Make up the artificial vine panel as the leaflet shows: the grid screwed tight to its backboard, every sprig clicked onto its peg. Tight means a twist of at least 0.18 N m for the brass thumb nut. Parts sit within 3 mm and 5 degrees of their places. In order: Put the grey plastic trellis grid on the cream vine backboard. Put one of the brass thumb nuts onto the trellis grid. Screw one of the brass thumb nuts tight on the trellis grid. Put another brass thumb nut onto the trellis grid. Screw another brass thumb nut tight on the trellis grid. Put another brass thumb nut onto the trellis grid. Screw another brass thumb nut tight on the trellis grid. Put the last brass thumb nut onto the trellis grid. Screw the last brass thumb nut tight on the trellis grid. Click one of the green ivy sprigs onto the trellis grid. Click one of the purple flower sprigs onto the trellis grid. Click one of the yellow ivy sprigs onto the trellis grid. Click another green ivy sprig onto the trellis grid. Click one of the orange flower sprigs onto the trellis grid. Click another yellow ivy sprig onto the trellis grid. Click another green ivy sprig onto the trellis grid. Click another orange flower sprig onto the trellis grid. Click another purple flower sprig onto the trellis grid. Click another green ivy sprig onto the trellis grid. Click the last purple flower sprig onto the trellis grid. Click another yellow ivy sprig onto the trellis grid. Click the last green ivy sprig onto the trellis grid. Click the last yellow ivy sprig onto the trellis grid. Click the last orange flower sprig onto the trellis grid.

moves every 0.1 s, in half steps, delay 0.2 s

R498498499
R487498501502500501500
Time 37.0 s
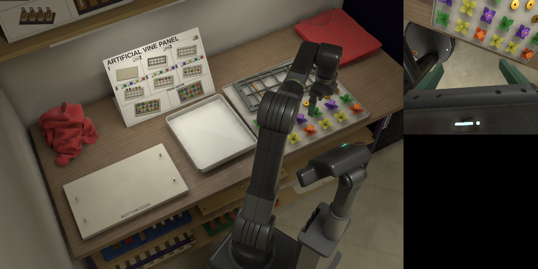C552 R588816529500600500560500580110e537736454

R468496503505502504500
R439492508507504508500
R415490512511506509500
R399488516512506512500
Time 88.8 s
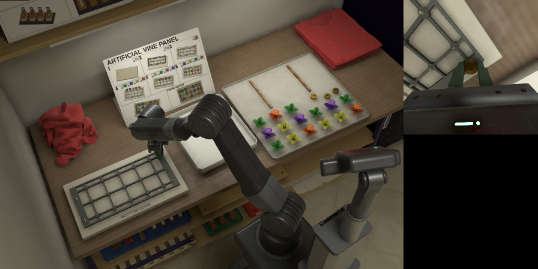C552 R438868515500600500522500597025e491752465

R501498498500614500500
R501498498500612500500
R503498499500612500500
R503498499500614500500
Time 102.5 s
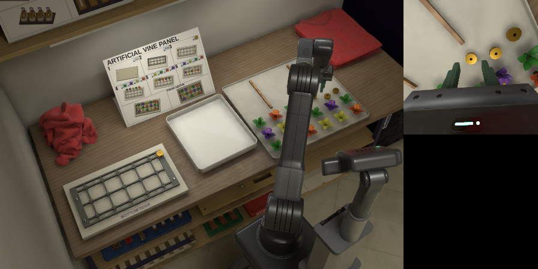C552 R600864590500600500599500483042e565767512

R499530497
R499522497
R499518497
hold
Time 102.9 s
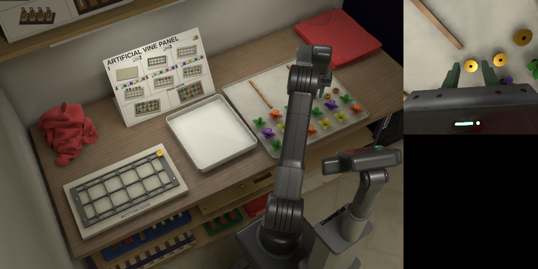C552 R600872590500600500599500483042e566770514

R499502497
R499498497500500500478
hold
hold
hold
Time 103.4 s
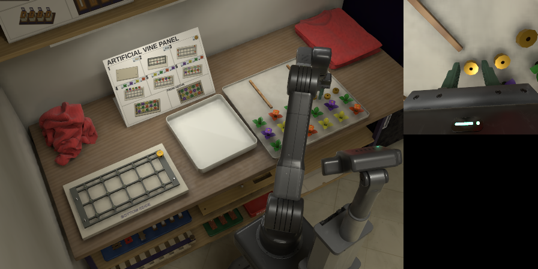C552 R600874590500600500599500483042e566771515

hold
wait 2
R501498498500500500492
hold
hold
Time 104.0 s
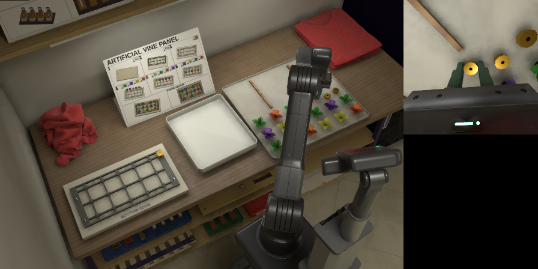C552 R600874590500600500599500483027e566771515

hold
R499478497
R497456497
R487434490500494500500
R471428482500488500500
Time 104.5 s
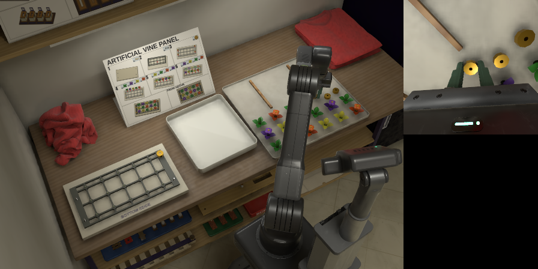C552 R600871590500600500599500483027e566771515

R442442467500476500500
R417464456500464500500
R403482447500458500500
R399492446500458500500
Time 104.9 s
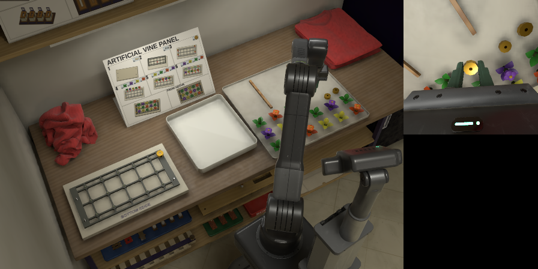C552 R591859585500600500600500497027e562762508

R399498446500458500500
R399498446500456500500
R399496446500456500500
R399496446499456502500
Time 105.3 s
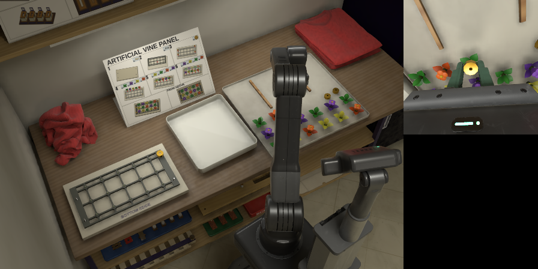C552 R569858575501600501596499528027e551752498

R399498446497456501500
R401498447498456499500
R399498446500456500500
R399498446501458503500
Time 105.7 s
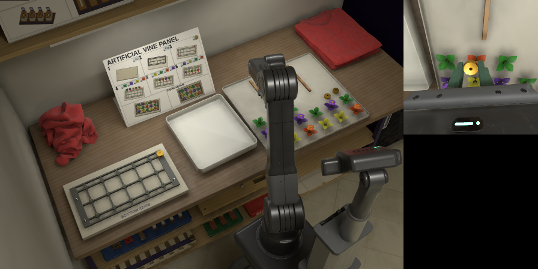C552 R548858563501600500581500558027e542746489

R399498446499458502500
R399496446500456500500
R399498446500456500500
R401498447499456502500
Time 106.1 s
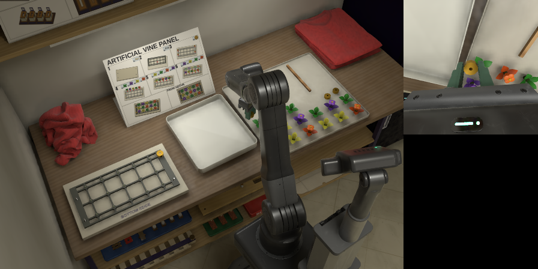C552 R526858552501600500559500581027e533742480

R401498447499456502500
R401498447499458502500
R399498446500458500500
R401498447500456500500
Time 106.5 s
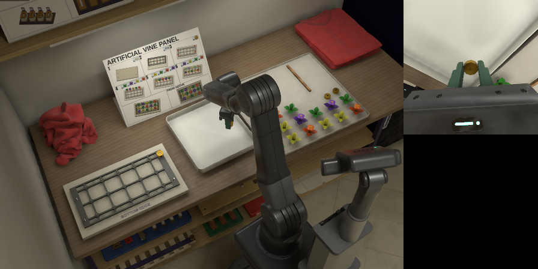C552 R505858541501600500529500596027e526740473

R401498447499456502500
R401498447499456502500
R401500447499458502500
R400498448499458502500
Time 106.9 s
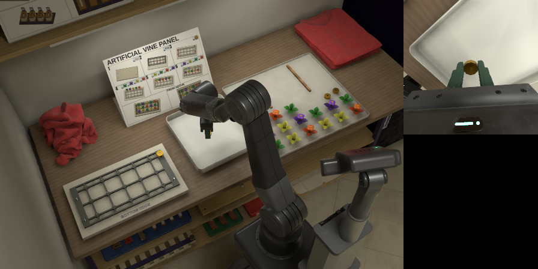C552 R483857530501600500497500600027e518740467

R400498448499456502500
R401498447500456500500
R401498447500456500500
R400498448499456502500
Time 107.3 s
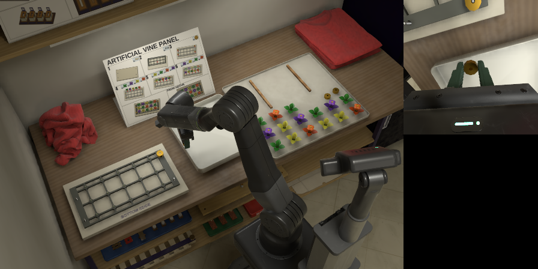C552 R461858519500600500465500594027e509742463

R402500449499458502500
R403498447499458502500
R401498447499456502500
R401498447500456500500
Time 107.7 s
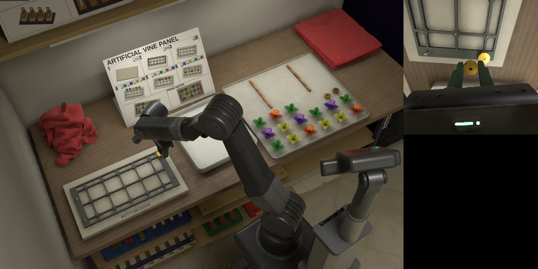C552 R440858508501600500438500578027e499745459

R402498449500456500500
R403498447499458502500
R403498447499458502500
R403498447499456502500
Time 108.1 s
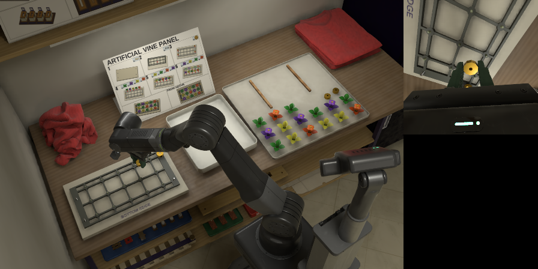C552 R418858496501600500415501553027e487751455

R403498447499456502500
R403498447499456502500
R402498449500458500500
R402498449500458500500
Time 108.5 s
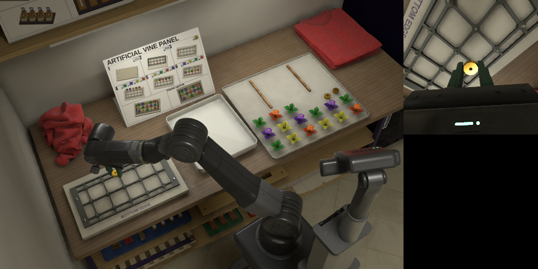C552 R397857485500600500403500524027e475760450

R403498447499456502500
R405498448499456502500
R415504455499462502500
R430512462499470502500
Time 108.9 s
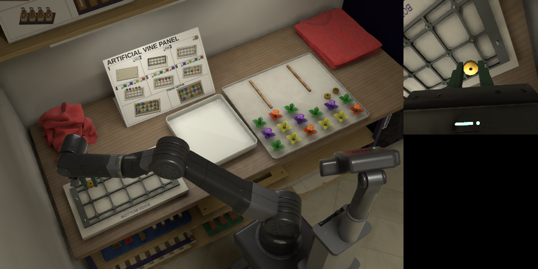C552 R375857474501600500400501491027e462774445

R458520477499482502500
R483524490499492502500
R498514499
hold
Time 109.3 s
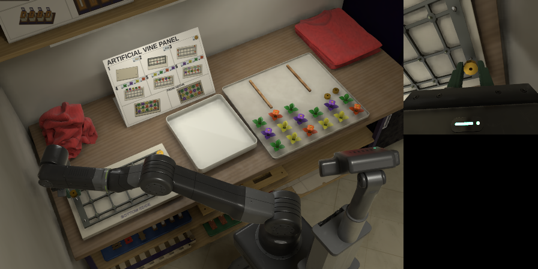C552 R362861467501600500404501472027e451791442

R504498500
hold
hold
hold
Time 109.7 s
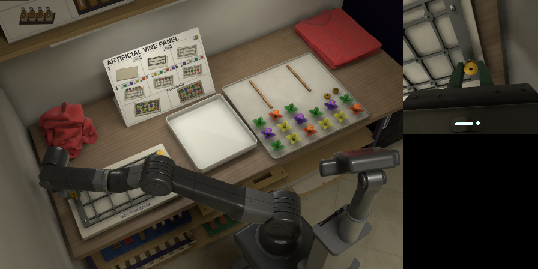C552 R362863467500600500404500472027e450792442

hold
R504498500
R506498501
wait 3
R503504497
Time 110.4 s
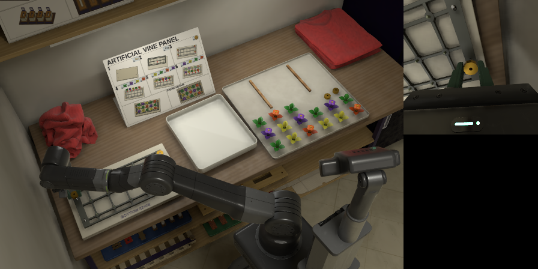C552 R362863467500600500404500472027e451791442

R504510495
R503510497
R503508499
R504506500
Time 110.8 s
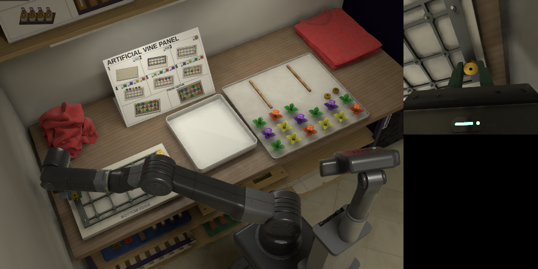C552 R363864467500600500404500472027e451791442

hold
hold
hold
R502504501500514500500
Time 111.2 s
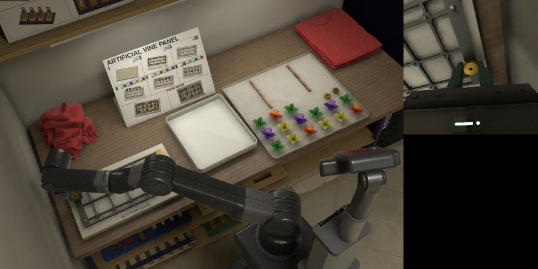C552 R363866467500600500404500472027e451791442

R503510503500536500500
R504508502500568500500
R504502502502594501500
R504502502501606498500
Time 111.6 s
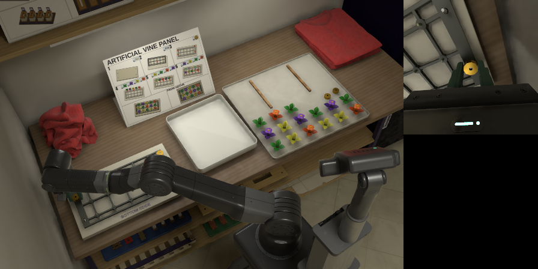C552 R363867467500600500400500490027e450792442

R504502502500610500500
R504500502500610500500
R505500502501610498500
R505500502501610498500
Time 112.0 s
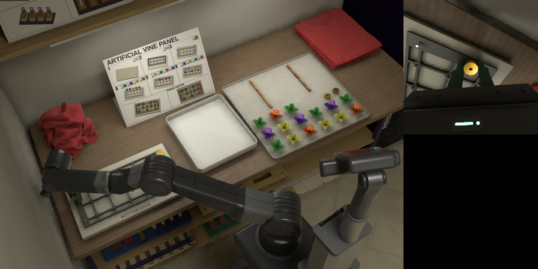C552 R362867467500600500422500563027e451792442

R505500502500610500500
R506500501500610500500
R506500501501612498500
R506500501501612498500
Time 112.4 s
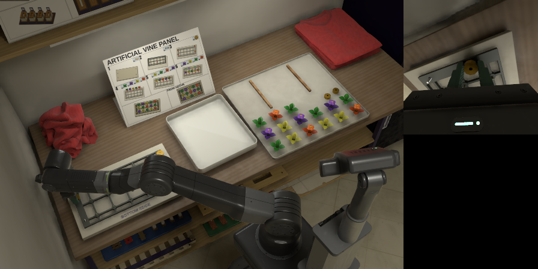C552 R362867467500600500492500600027e451792442

R506500501500610500500
R506500501500610500500
R504500500500610500500
R504500500500610500500
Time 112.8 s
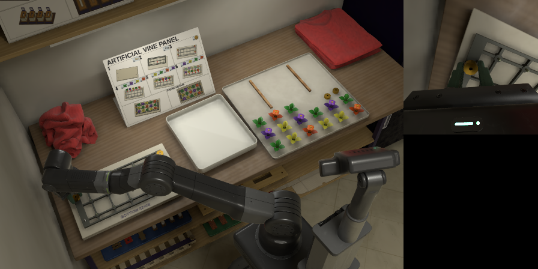C552 R362867467500600500567500574027e451791442

R504500500500602500515
R504500500500566500508
hold
hold
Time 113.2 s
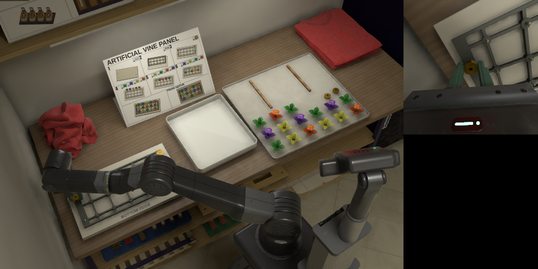C552 R363867467500600500600500509027e451792442

R503498499500500500500
hold
R503498499500492500500
R503496499500456500500
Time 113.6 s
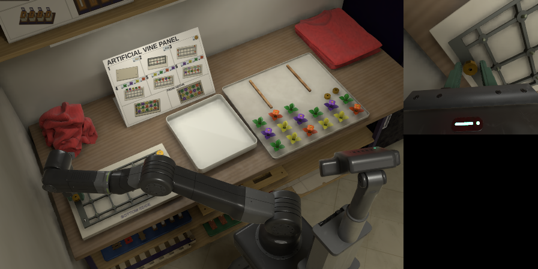C552 R363867467500600500600500504035e451792442

R503496499500418500500
R503498499500398500500
R502498501500394500500
R502498501500394500500
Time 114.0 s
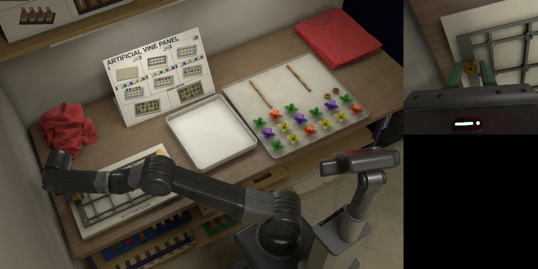C552 R363867467500600500590500543035e451792442

R504498500500394500500
R504498500500394500500
R503496499500394500500
R503498499500394500500
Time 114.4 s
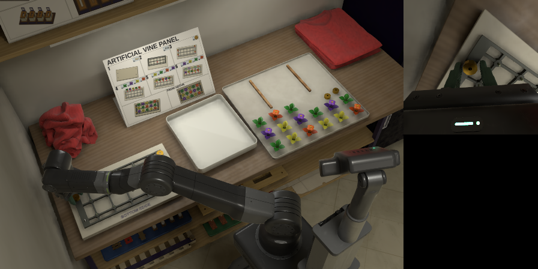C552 R363867467500600500533500594035e451792442

R503498499500394500500
R503498499500394500500
R503498499500394500500
R503498499500396500500
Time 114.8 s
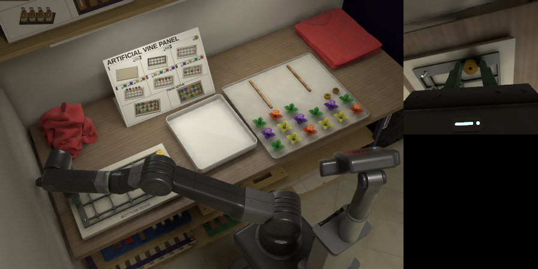C552 R363867467500600500456500590035e451792442

R503498499500396500500
R502498501500394500500
R502498501500394500500
R503496499500394500500
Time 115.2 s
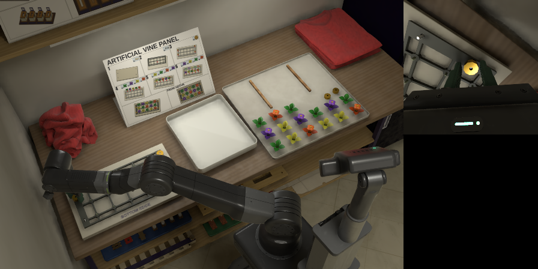C552 R363867467500600500406500533035e451792442

R503496499500394500500
R503496499500394500500
R504498500500402500500
R504498500499438502500
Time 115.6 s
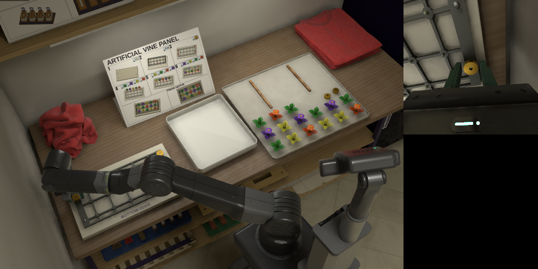C552 R363867467501600500410501457035e450792442

R503498499499476502500
hold
R503498499500500500485
hold
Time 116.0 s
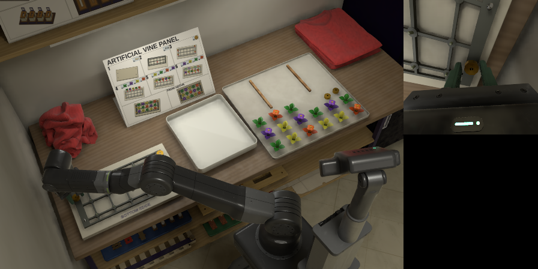C552 R363867467500600500433500426035e451792442

hold
hold
hold
hold
R504498502500502500492
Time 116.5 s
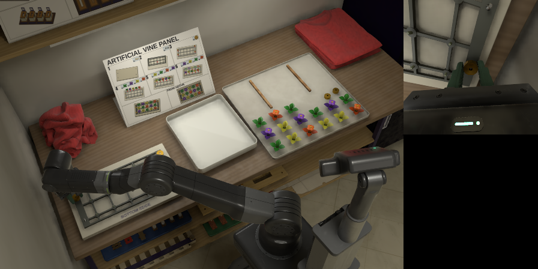C552 R363867467500600500432500426027e451792442

hold
hold
R504498502500544500500
R504498502500586500500
R504498502500604500500
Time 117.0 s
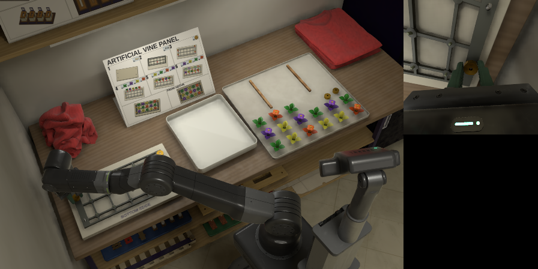C552 R363867467500600500430500429027e451792442

R504498502501608498500
R504498502501608498500
R504498502500608500500
R504498502502608501500
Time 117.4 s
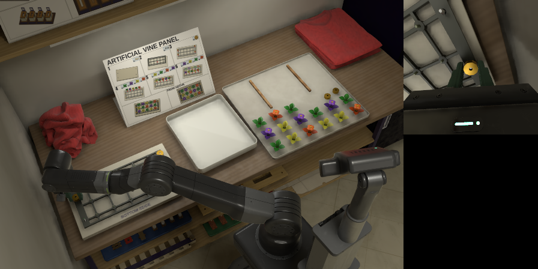C552 R363867467500600500400500497027e451792442

R504498502501608498500
R504498502500608500500
R504498502500608500500
R504498502501606498500
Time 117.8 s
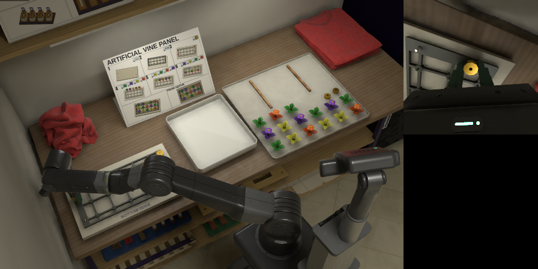C552 R362867467500600500427500569027e450792442

R504498502501606498500
R504498500500608500500
R504498500502608501500
R504498500500608500500
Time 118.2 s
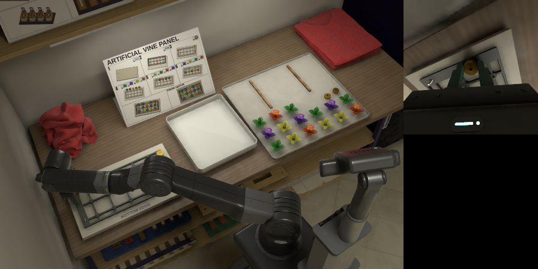C552 R362867467500600500497500600027e450792442

R504498500500608500500
R504498500500608500500
R504498500500608500500
R504498500500606500500
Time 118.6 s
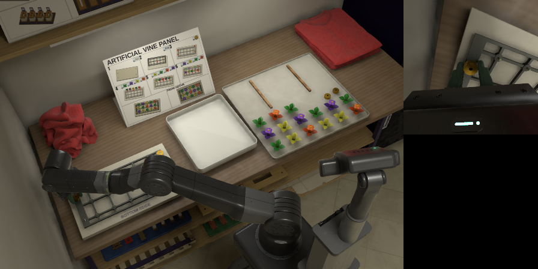C552 R362867467500600500569500572027e451792442

R504498500500600500514
R504498500500564500508
R504498500500524500500
hold
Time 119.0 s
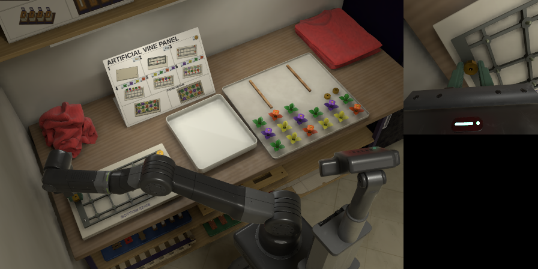C552 R363867467500600500600500508027e451792442

hold
hold
R503496499500494500500
R503496499500458500500
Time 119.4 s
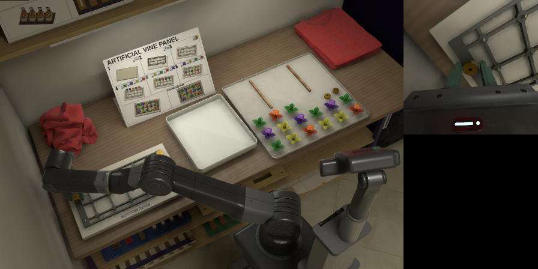C552 R363867467500600500600500504035e451792442

R503498499500416500500
R503498499500398500500
R503498499500394500500
R503498499500394500500
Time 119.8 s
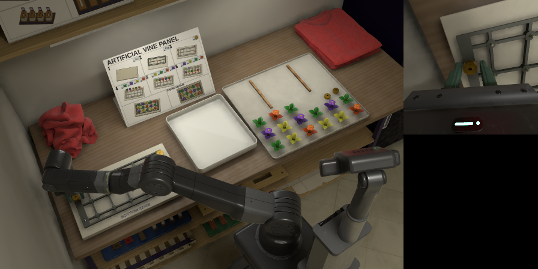C552 R363867467500600500590500543035e451792442

R503498499500394500500
R502496501500394500500
R502496501500394500500
R503498499500394500500
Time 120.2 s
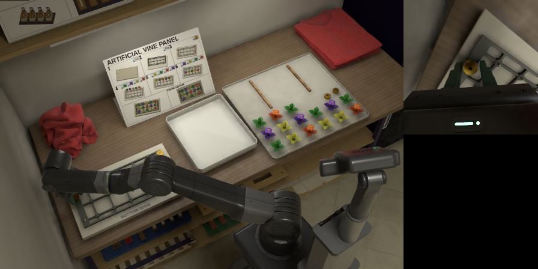C552 R363867467500600500533500594035e450792442

R503498499500394500500
R503498499500394500500
R504498500500396500500
R504498500500396500500
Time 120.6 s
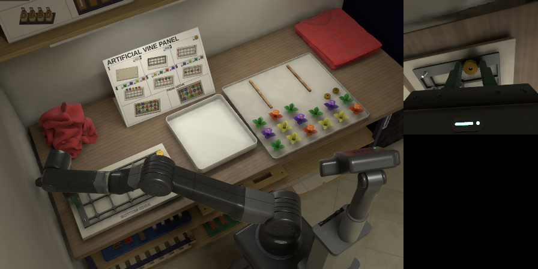C552 R363867467500600500457500590035e450792442

R503496499500394500500
R503498499500394500500
R503498499500394500500
R502498501499394502500
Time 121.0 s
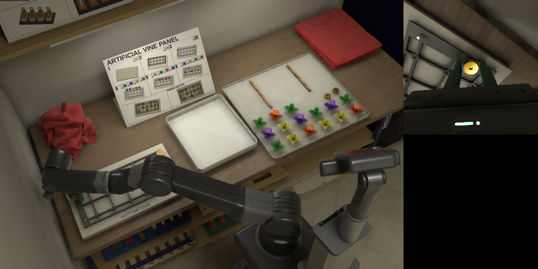C552 R363867467501600500406501533035e450792442

R502496501499394502500
R503498499500394500500
R503498499500402500500
R503498499500438500500
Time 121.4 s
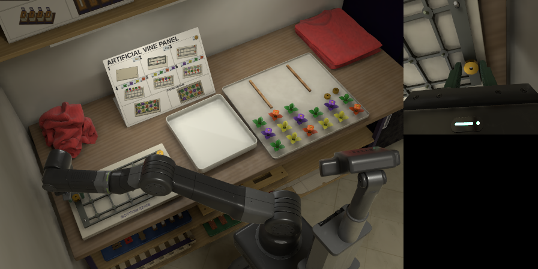C552 R363867468500600500410500457035e451792442

hold
R503498499500496500500
R503498499500500500485
hold
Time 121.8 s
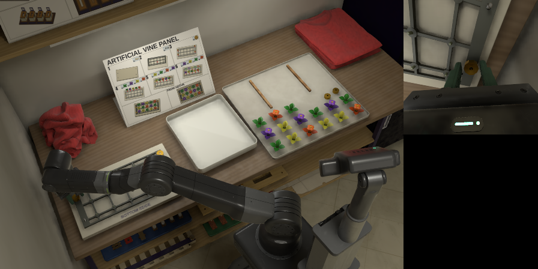C552 R363867467500600500432500427035e450792442

hold
hold
hold
hold
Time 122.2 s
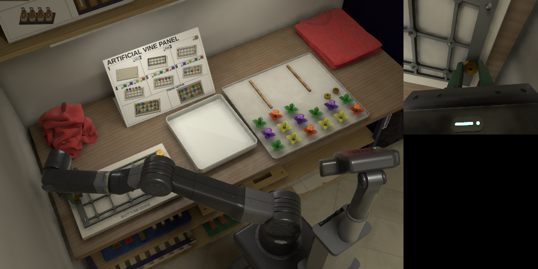C552 R363867467500600500432500427027e450792442

R504498500500544500492
R504498500500588500500
R504498500500604500500
R504498500500606500500
R504498500500606500500
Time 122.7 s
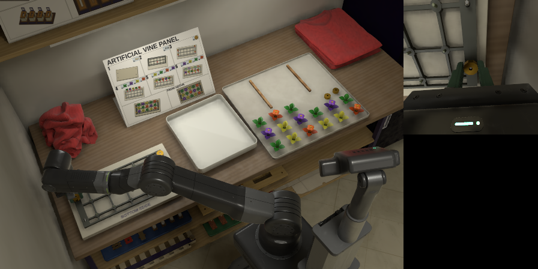C552 R363867467500600500408500460027e450792442

R504496500502606501500
R504496500502606501500
R504496500500606500500
R504496500500608500500
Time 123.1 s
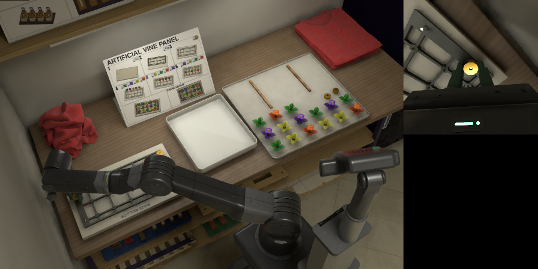C552 R363867467500600500407500536027e451792442

R504496500500608500500
R504496500500606500500
R504496500500606500500
R504496500500606500500
